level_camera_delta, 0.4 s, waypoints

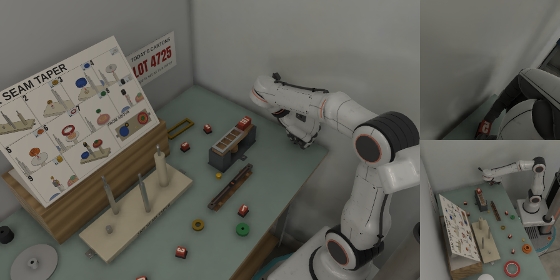R 319 886 879, 7 97 24, 95 0 -30, 6, tips 21 46 176, 22 86 178, 9 62 97, -14 57 87, -30 57 78. Camera 920, -1 71 70, 100 1 0

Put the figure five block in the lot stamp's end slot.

R471452495500472500494t501514496i502486496m500501493r499501495l499502495
